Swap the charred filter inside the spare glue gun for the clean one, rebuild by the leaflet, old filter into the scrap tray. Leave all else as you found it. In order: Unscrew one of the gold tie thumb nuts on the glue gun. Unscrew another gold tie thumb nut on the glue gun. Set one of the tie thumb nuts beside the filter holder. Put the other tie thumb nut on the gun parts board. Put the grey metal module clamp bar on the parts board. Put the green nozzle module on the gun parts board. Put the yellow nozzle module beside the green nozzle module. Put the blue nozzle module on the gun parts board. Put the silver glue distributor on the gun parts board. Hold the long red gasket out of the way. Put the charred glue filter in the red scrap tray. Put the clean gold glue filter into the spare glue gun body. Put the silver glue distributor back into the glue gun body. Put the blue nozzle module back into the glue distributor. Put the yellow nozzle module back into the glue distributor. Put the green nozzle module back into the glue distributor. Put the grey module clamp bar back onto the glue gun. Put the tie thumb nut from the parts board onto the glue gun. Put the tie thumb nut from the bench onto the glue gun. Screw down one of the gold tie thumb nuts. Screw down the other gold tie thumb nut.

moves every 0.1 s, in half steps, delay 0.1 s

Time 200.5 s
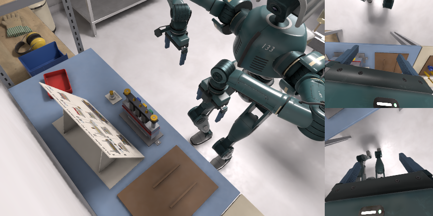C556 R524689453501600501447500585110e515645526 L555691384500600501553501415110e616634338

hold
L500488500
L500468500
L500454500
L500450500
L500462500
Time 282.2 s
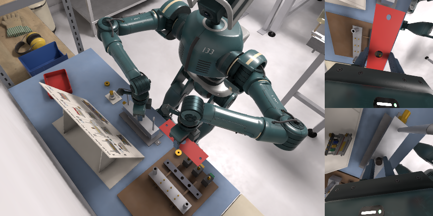C556 R489726393500600500506500600021e452662457 L529694349500600500573500568055e603651338

hold
hold
hold
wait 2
R500484500
R500464500
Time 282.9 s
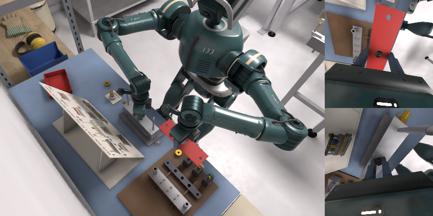C556 R489726393500600500506500600017e452662458 L529694349500600500573500568055e603651338

R500446500
R498436499
R490422505e502456513
R477412512
R453416521
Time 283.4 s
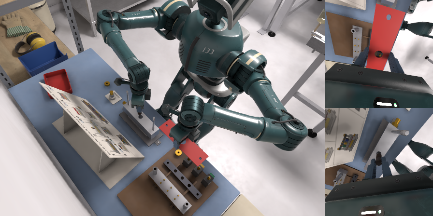C556 R487708394500600500506500600017e452655459 L529694349500600500573500568055e603651338

R431430531500502500500
R416448538
R408464544
R404480545
R402490544
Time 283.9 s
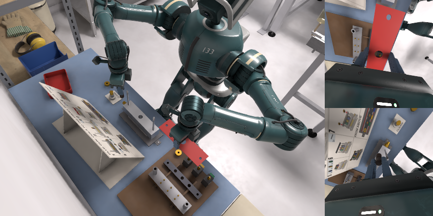C556 R464693405500600500507500600017e446649477 L529694349500600500573500568055e603651338

R401498546
R399504545499502502500e487508553
R400510544e490508549
R402512544
R404518545502502501500
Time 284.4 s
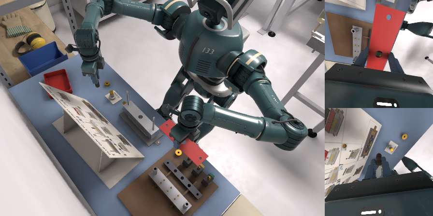C556 R440694416500600499507501600017e443652489 L529694349500600500573500568055e603651338

R404524545
R404528545
R404530543
R404532543
R407538542
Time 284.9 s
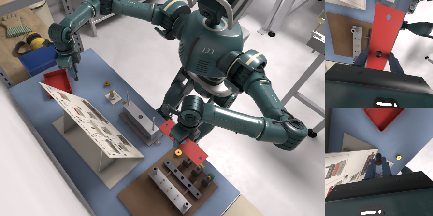C556 R413701429501600500508500600017e442657497 L529694349500600500573500568055e603651338

R409544540499502502500
R414550538
R426556533
R440556525
R464548514
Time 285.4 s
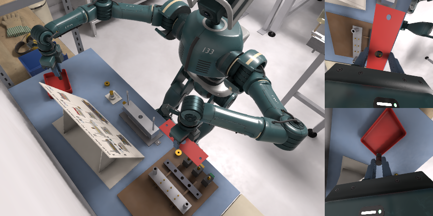C556 R391715439500600500509500600017e441663496 L529694349500600500573500568055e603651338

R486538506
R496524501
R498514499
R501506498
hold
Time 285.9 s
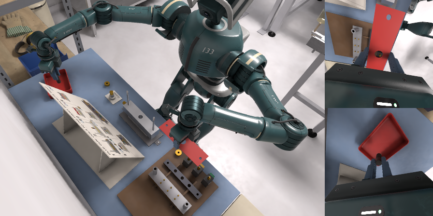C556 R387723441500600500509500600017e440667494 L529694349500600500573500568055e603651338

hold
hold
R500524500
R500546500
R500554500
R500548500
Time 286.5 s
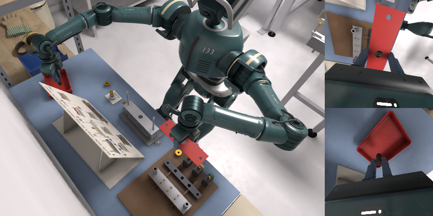C556 R387729441500600500509500600017e440671494 L529694349500600500573500568055e603651338

R500534500
R500520500
R500508500
R500504500
hold
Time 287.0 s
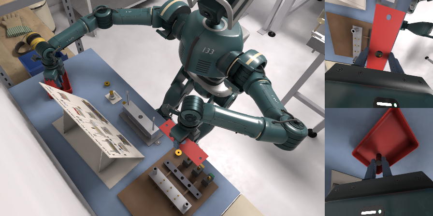C556 R387736441500600500509500600017e440673493 L529694349500600500573500568055e603651338

hold
R500500500
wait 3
R500500500500500500510
R500500500500500500508
hold
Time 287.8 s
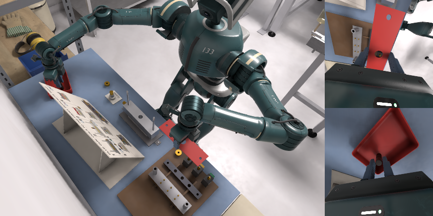C556 R387736441500600500509500600025e440673493 L529694349500600500573500568055e603651338

hold
R500498500500500500511
R500494500
R507484498
R522464497
R542448494
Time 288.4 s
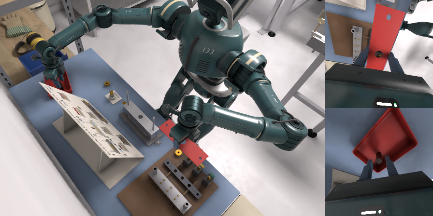C556 R390732440500600500509500600036e440671495 L529694349500600500573500568055e603651338

R566448490
R584458487500498500500
R593466486
R597474485
R600480484501498498500
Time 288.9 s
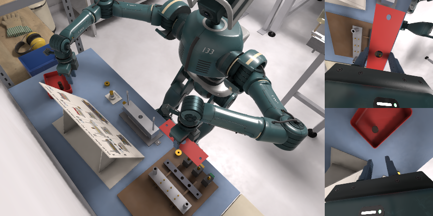C556 R412720437499600500508500600036e441667506 L529694349500600500573500568055e603651338

R600484484
R600488484
R600494484
R600502484501498498500e500490494
R593510484
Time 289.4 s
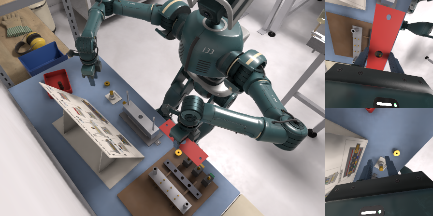C556 R436718433499600500507500600036e441666507 L529694349500600500573500568055e603651338

R580522488501498498500
R557530491
R529532495
R509528499
R500520500
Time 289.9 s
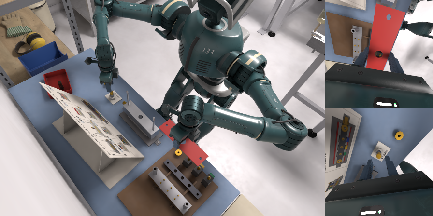C556 R451725430499600500506500600036e441667504 L529694349500600500573500568055e603651338

R500510500
R498504499
hold
hold
R502512501498498499500
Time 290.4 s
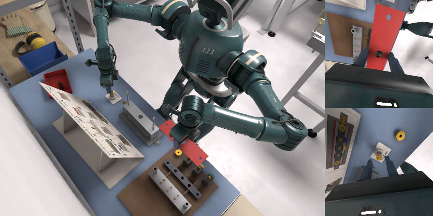C556 R451726430499600500506500600036e441668504 L529694349500600500573500568055e603651338

R502526501
R500532500
R500530500
R500524500
R500516500500500500476
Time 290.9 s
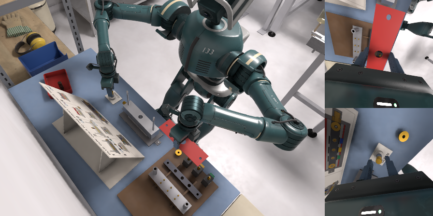C556 R451733430500600500505500600036e441670504 L529694349500600500573500568055e603651338

R500510500
hold
R500502500
hold
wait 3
R500472500
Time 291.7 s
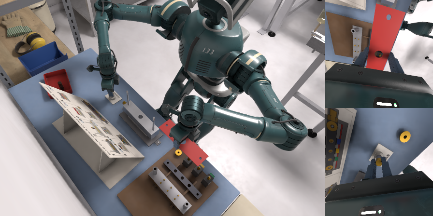C556 R452735430500600500505500600017e441671504 L529694349500600500573500568055e603651338

R504446501
R524440504
R547446503
R574452498
R592456494e501468463
